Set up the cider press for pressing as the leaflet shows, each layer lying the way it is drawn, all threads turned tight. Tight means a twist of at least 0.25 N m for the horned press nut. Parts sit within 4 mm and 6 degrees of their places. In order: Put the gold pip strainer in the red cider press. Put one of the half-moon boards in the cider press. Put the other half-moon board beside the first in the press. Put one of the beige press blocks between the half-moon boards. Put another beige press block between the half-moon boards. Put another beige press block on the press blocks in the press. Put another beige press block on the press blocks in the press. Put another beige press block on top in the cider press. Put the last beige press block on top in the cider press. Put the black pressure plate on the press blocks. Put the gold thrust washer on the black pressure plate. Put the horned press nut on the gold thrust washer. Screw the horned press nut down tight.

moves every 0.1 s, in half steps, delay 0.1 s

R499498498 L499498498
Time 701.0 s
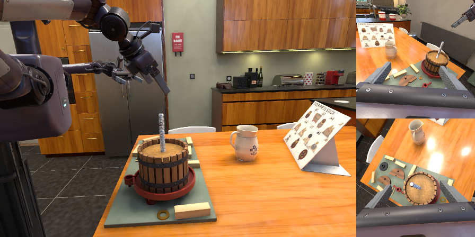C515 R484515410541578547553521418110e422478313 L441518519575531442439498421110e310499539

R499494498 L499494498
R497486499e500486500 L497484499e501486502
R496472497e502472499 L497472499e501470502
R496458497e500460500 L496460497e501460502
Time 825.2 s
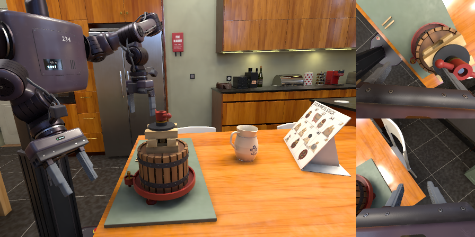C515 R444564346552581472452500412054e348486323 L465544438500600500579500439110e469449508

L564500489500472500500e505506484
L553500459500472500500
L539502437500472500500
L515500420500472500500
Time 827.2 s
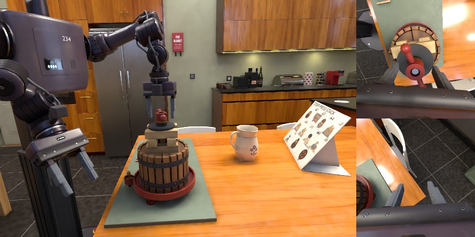C515 R445564347552581472452500412054e348486323 L484545423500600500598500480075e469451492

L497498504
L499498503500500500493
hold
L498500505500500500493
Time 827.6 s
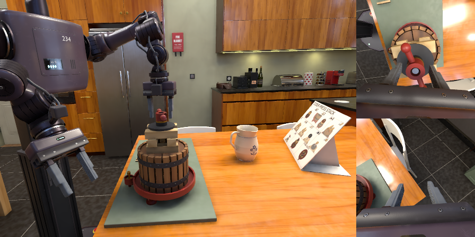C515 R445564346552581472452500412054e348486323 L484545423500600500598500480061e469451492

hold
L499498503499500498493
hold
L499498503500500500493
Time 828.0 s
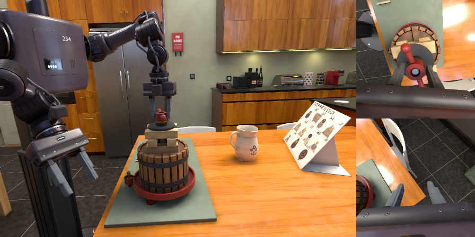C515 R445564346552581472452500412054e348486323 L484545423500600500598500480047e469451492

hold
L497500504500500500493
hold
L499500503500500500493
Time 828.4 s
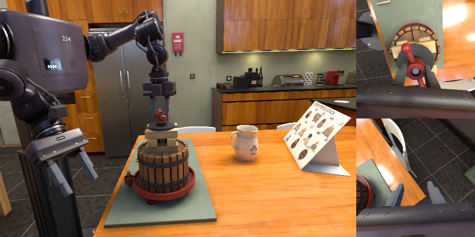C515 R445564346552581472452500412054e348486323 L484545423500600500598500480037e469451492

hold
L499500503500500500493
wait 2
L499500503500528500500
L499500503500558500500
L499500503500566500500
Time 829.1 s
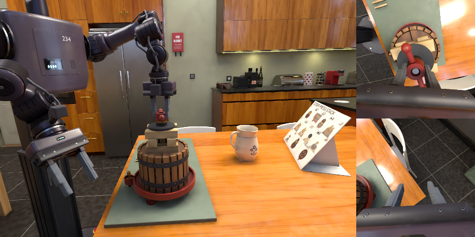C515 R445564346552581472452500412054e348486323 L484545423500600500594500465037e469451492

L499500503500566500500
L499500503500566500500e493484490
L499500503500564500500
L499500503500552500500
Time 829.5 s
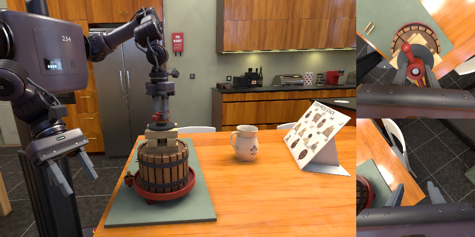C515 R445564346552581472452500412054e348486323 L484545423500600500565500424037e468447491

L499500503500538500500
L499500503500534500500
L499500503500532500500
L499500503500520500500
